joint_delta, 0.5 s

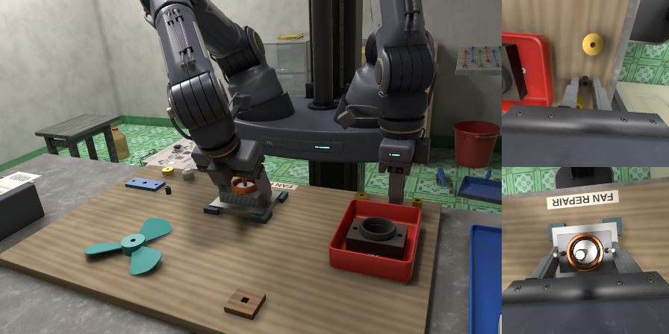R joints -14 65 14 68 -18 83 36, 460 -1 50, -47 0 -88, 0 100 0, 80. L joints -31 39 -50 119 18 31 65, 389 258 34, 0 0 -100, -100 -1 0, 21. Torso joints 540. Base. Camera 1042 335 386, -80 -44 -40, -44 89 -9

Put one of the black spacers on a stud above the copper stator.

R500500500500500501500512 L501501501500500500499479 B500500500
